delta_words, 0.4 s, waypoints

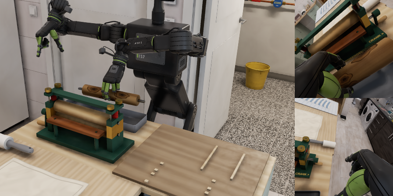R -421 496 1515, 18 96 -20, -74 0 -67, 71, tips 15 -12 123, 16 104 124, 6 44 74, -10 40 65, -21 39 59. L -145 661 1429, 1 100 0, 40 0 92, 41, tips 16 -19 124, 24 -75 125, 6 -76 125, -10 -42 56, -22 -41 51. Base. Camera 1648, 1 42 91, 100 -3 0

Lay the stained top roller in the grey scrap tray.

R right 0 tipaway 0t500500500i501502499m500500499r500500500l500500500 L left 40 down 44 away 23 cw 2 tipleft 1 close 15t505457483i498524493m499522492r500500500l500500500 B500500500
